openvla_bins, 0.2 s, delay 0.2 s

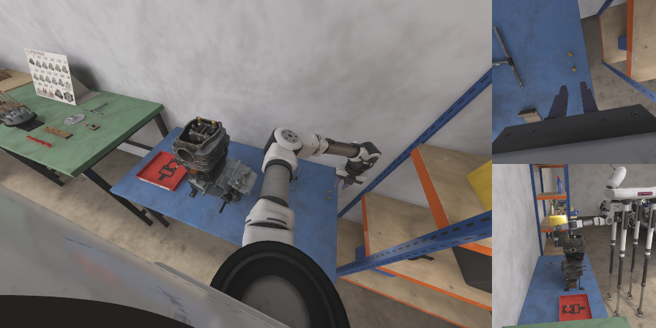R 441 102 772, -1 64 77, 93 29 -23, 24. Base. Head 21 50. Camera 796, 0 -64 -77

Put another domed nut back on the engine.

128 140 143 128 128 128 56 128 128 128 128 128
